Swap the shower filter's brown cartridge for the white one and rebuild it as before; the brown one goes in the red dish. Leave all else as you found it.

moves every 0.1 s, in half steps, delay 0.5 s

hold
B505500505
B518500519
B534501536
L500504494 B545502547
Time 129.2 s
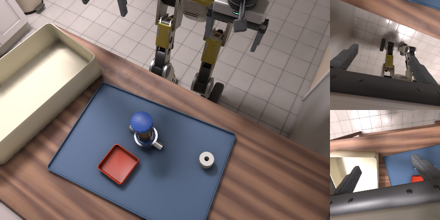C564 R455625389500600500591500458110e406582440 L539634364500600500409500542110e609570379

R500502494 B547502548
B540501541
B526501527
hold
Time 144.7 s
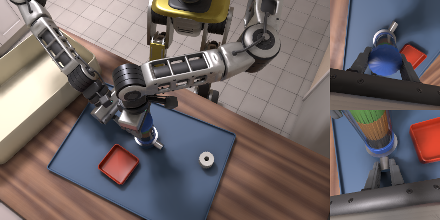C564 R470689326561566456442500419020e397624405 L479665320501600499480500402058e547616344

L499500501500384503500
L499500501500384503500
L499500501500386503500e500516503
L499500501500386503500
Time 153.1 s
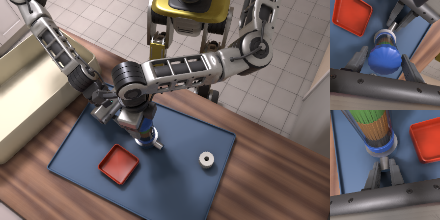C564 R470689326561566456442500419020e397624405 L479663320500600500537500593071e545622346

L503500500500614500500
L500500500500614500500
L500500500499614499500
L500502500499614499500
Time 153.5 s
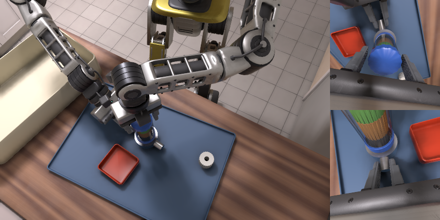C564 R470689326561566456442500419020e397624405 L479664320500600500593500538071e545621345

L500500500500614500500
L500500500500610500500
L500500500500588500500
L500502500500560500479
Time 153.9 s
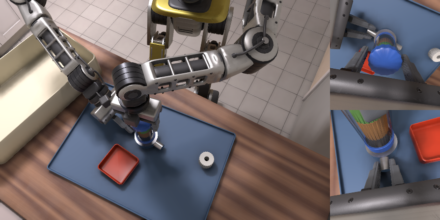C564 R470689326561566456442500419020e397624405 L479664320500600500590500457071e546618344

L500500500500530500500
L500500500500502500500e494506500
L500500500500454500500e496510501
L500500500500410500500
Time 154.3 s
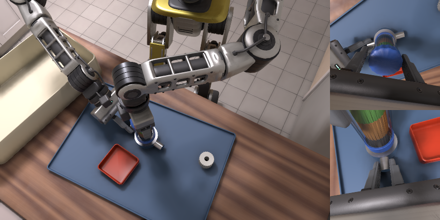C564 R470689326561566456442500419020e397624405 L479664320500600499532500405071e547616344

L500498500500390500500
L500498500500386500500
L500498500500384500500
L500498500501384501500
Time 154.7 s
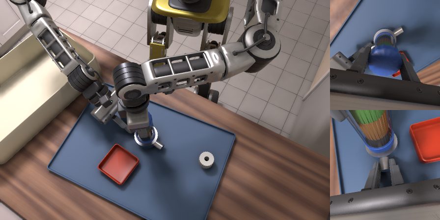C564 R469689326561566456442500419020e397625405 L479664320500600500518500402059e547616344

L500498500501386501500
L499498501501386501500
L499498501500386500500e494516505
L499496501501386501500
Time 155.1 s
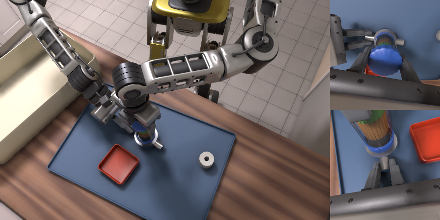C564 R469689326561566456442500419020e397625405 L479664320500600500583499444059e546618344

L500496500501386501500
L500498500500386500500
L499498501500386500500
L500498500500392500500
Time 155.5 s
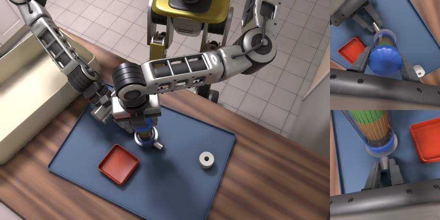C564 R470689326561566456442500419020e397625405 L479664320500600500599500514059e546619345

L500498500500432500500
L501500501500474500500
hold
L501500499
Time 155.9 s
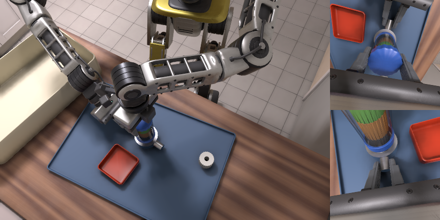C564 R470689326561566456442500419020e397625405 L479663320500600500547500588059e545622346

L499498499
L500490500
L500480500
L500464500500502500500
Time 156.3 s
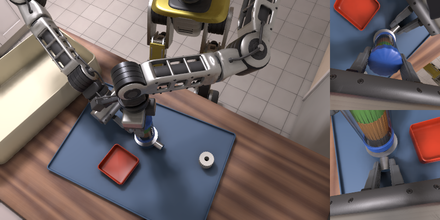C564 R470689326561566456442500419020e397625405 L479663320500600500508500600059e544623346

R500500500499500499517 L500450500500504500500
L500436500500506500500e497458494
R500496500500500500500 L500430500500506500500e500438492
R494474503 L500428500500506500500e502430493
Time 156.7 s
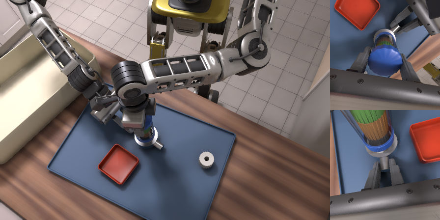C564 R470689326561566456442500419020e397625405 L479662320500600500508500600059e544623346

R491454508500502500500e491486508 L507432499500504500500e509432495
R496446507503512503500e487436498 L533456491e537448490
R503450506507524504500e495418486 L561482481e564466486
R510450502510530505527e500442489 L577498474e580474488
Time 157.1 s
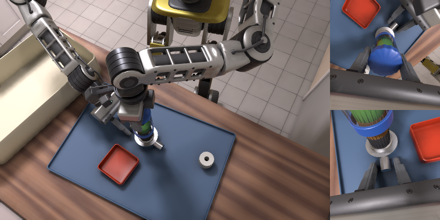C564 R470689326561566456442500419037e397625405 L479650320500600500511500599059e544617345

R517458503510536505500e503486494 L579500476500498500500e581474493
R516458499510540505500e507504490 L577498477e577484497
R519454496511546506500 L586498474500498500500
R521450496513550507500 L596498468
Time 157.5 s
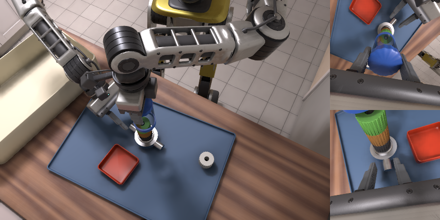C564 R468680328557567454437500422037e395618406 L483639319500600500514500599059e547604343

R524446499513554507500 L603498466501498499500
R521444502513556507500 L606498466501496499500
R518450505511550506500e547466445 L606498466
R514462503510538505500 L606498466500498500500
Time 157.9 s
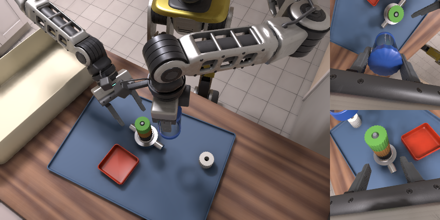C564 R472670328541573445419502442064e395612404 L500639313500600500513500599059e563599341

R508478503507522504500 L604498468500498500500
R503492500504510502500 L604498468
L591498472499498499500
R500502500500500500500 L570498478
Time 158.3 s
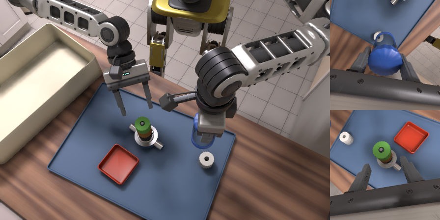C564 R476659328515579441403501477064e403609394 L522639306500600500510500599059e580600343

L541498486500498500500
hold
L503500500
L499500501
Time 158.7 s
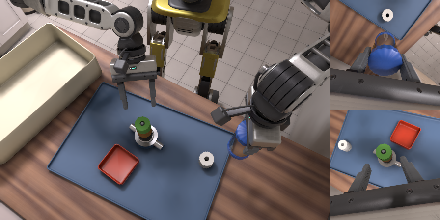C564 R478654328505582443400500491064e409604388 L544638299499600500509500600059e594600347

hold
R500510492
R501524477
R504536466
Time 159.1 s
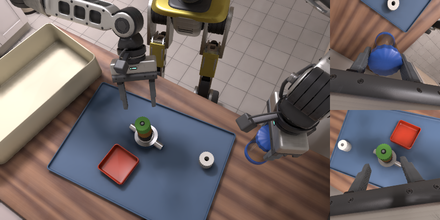C564 R478655329505582443400500491064e409604388 L552638297499600500508500600059e599601349

R504542461
R504538466
R502528476
R502516484
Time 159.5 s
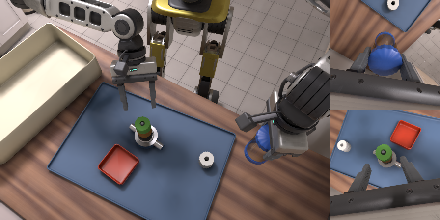C564 R478656327505582443400500491064e409605387 L552638297500600500508500600059e599601349

R500508492
R502504496
hold
hold
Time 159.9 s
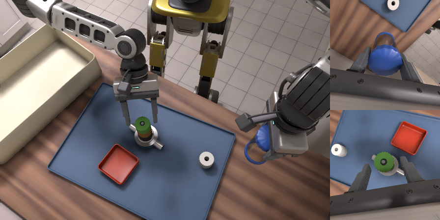C564 R479664320505582443400500491064e413609385 L552638297500600500508500600059e599601349

R500500500500500500473
hold
hold
hold
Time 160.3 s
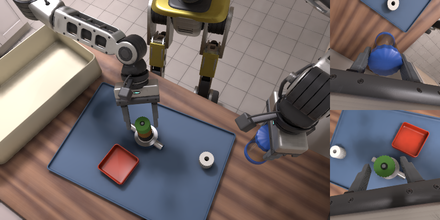C564 R479666318505582443400500491064e414611384 L552638297500600500508500600059e599601349

hold
hold
R500484500
R500468500
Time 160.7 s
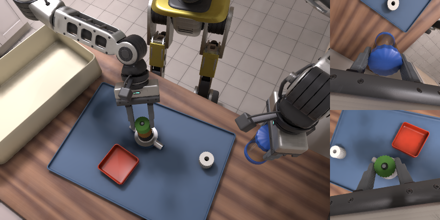C564 R479666318505582443400500491041e414611384 L552638297499600500508500600059e599601349

R500454500
R496452507e493468504 Le501500501
R486466538
R474488569
R471512577
R477532566
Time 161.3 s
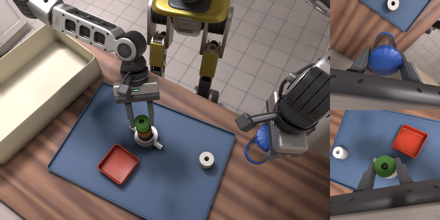C564 R479662318505582443400500491041e414609384 L552638297500600500508500600059e599601349

R484560548
R489580532e487538515
R491590525e493546513
R491590522e497548511
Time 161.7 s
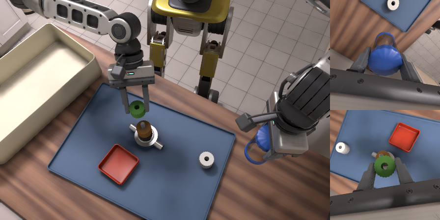C564 R476656328505582443400500491041e409605388 L552638297499600500508500600059e599601349

R492576518
R495554513
R498528507
hold
